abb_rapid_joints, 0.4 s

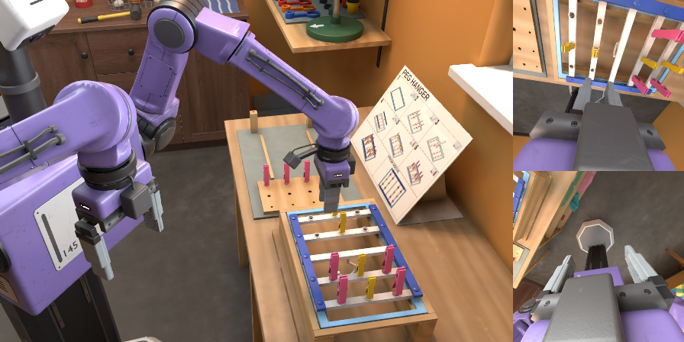R joints 150 36 74 107 100 120 -154, 345 -97 424, 0 0 -100, 0 -100 0, 94. L joints 159 -3 -16 107 28 -63 35, 474 334 232, 0 0 -100, 62 -78 0, 28. Torso joints 698. Base. Camera 751 -411 910, -42 68 -60, 86 51 -2
T_ROB_R: MoveAbsJ [150.2,36.0,73.7,107.1,100.3,120.3,-153.7], vmax, fine, tool0;
T_ROB_R: g_MoveTo 94.0;
T_ROB_L: MoveAbsJ [158.8,-3.0,-16.3,106.6,27.9,-63.3,35.2], vmax, fine, tool0;
T_ROB_L: g_MoveTo 28.0;
Set_torso [697.7];
Set_base [0.0,0.0,0.0];

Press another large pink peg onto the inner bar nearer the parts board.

T_ROB_L: MoveAbsJ [162.3,6.0,-29.0,113.2,19.7,-56.8,21.4], vmax, fine, tool0;
